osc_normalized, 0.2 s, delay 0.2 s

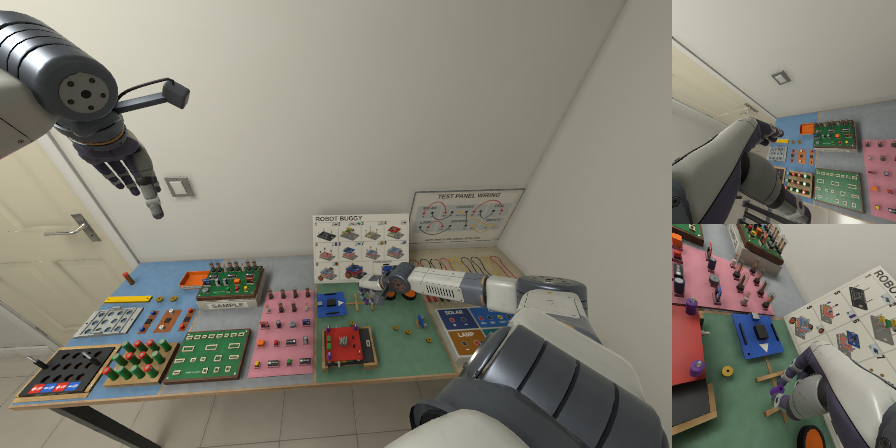R 467 -462 77, 2 -1 -100, 98 19 2, 1, tips 15 34 125, 16 58 126, 6 44 68, -10 41 60, -21 40 55. L 613 -8 589, 0 0 -100, -100 0 0, 96, tips 15 12 123, 21 -106 124, 4 -106 125, -13 -107 122, -28 -104 102. Base. Camera 120 -53 788, 65 -50 -57, -61 -80 0

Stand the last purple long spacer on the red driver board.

[-0.177, 0.213, 0.086, 0.000, -0.015, 0.041, 1.00, 0.000, 0.000, 0.000, 0.000, 0.000, 0.000, 0.000, 0.000, 0.000, 0.000, 0.000, 0.000, 0.000, 0.000, 0.000, 0.000, 0.000, 0.000, 0.000, 0.000, 0.000, -1.00, 0.000, 0.000, 0.000, 0.000, 0.000, 0.000, 0.000, 0.000, 0.000, 0.000, 0.000, 0.000, 0.000, 0.000, 0.000, 0.000, 0.000, 0.000]
